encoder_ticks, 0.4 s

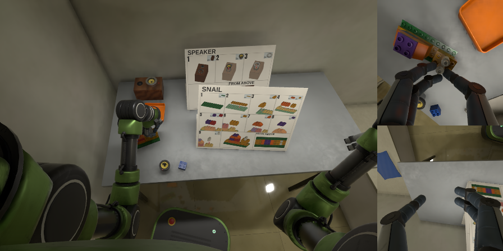R joints 30 15 129 -24 -97 -148, 474 -492 1012, 24 -11 -97, -31 93 -18, 56, tips 0 -37 146, 12 36 147, -12 36 146. L joints 9 -4 122 20 -89 143, 457 255 833, -5 9 -99, 85 -52 -9, 4, tips 0 13 145, 12 -15 147, -12 -2 143. Torso joints 570. Base. Head 12 59. Camera 99 13 1560, 50 11 -86, 21 -98 0
2386,2220,3518,1776,949,361,56,0,-37,146,12,36,147,-12,36,146,2150,2000,3437,2275,1041,3679,4,0,13,145,12,-15,147,-12,-2,143,570,0,0,2048,2183,2720

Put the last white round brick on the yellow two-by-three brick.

2386,2220,3519,1776,949,361,56,0,-37,146,12,36,147,-12,36,146,2150,2006,3450,2274,1023,3686,28,0,26,146,12,-21,147,-12,-19,146,570,0,0,2048,2183,2720
